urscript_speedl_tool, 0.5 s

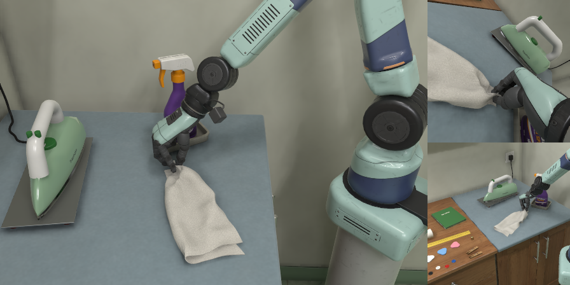R -93 615 786, 2 100 0, -97 2 -25, 0, tips 13 36 125, 25 48 125, 3 51 126, -10 43 56, -22 41 51. Camera 635, 0 57 82, 100 0 0

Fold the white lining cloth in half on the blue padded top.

speedl(in_tool([0.000, 0.000, 0.001, 0.00, 0.00, 0.00]), a=5)
rq_move(114)
set_thumb([-0.004, -0.105, 0.015])
set_index([0.009, 0.097, 0.010])
set_middle([0.002, 0.088, 0.011])
set_ring([0.001, -0.004, 0.019])
set_little([0.001, -0.003, 0.016])
